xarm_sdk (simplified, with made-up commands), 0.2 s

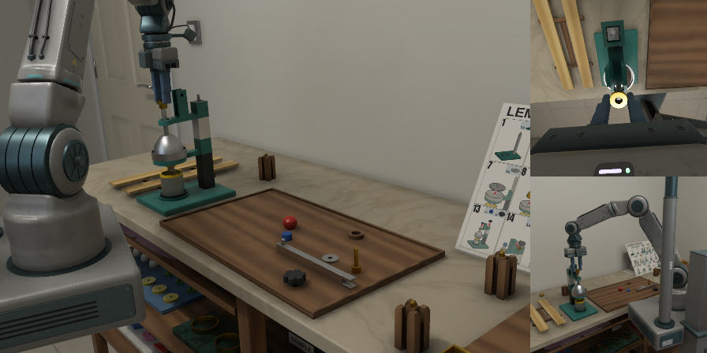R 344 445 272, -2 0 -100, 28 -96 0, 28. Camera 77 -929 486, 34 89 -30, 93 -37 -6
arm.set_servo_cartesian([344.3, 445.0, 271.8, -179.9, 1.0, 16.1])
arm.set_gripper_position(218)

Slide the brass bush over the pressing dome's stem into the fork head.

arm.set_servo_cartesian([345.2, 444.5, 250.9, -180.0, 1.0, 16.1])
arm.set_gripper_position(153)
